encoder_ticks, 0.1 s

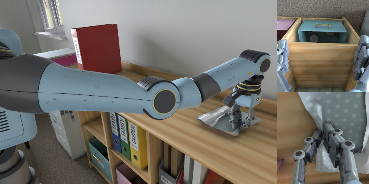R joints 70 23 36 11 -101 -12, 645 -485 803, 1 0 -100, 13 99 1, 2. L joints -3 21 121 22 -109 12, 330 316 638, 0 0 -100, 0 100 0, 104. Torso joints 307. Camera 53 -659 1200, 58 69 -42, 74 -66 -6
2849,2314,2462,2171,895,1917,2,2014,2290,3428,2302,802,2179,104,307

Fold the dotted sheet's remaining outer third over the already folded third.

2840,2304,2472,2149,898,1928,3,2015,2290,3428,2302,801,2179,104,307
